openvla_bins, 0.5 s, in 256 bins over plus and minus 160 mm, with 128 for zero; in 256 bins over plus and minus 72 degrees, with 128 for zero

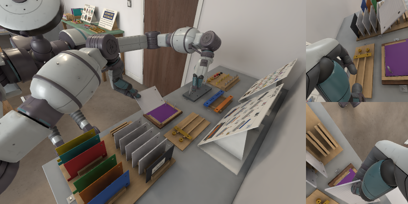R -78 -28 667, 74 58 35, -51 14 85, 0, tips 21 48 153, 25 65 155, 9 56 79. L 229 -75 802, -6 78 62, 30 -58 76, 12, tips 24 -35 133, 26 -81 135, 8 -54 93. Base. Camera 584, 6 -78 -62

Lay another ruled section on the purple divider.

153 133 171 101 137 108 1 129 128 127 128 128 128 128 128 128 128 128 128 128 128 128 26 128 128 128 128 128 128 128 128 128 128 128 128
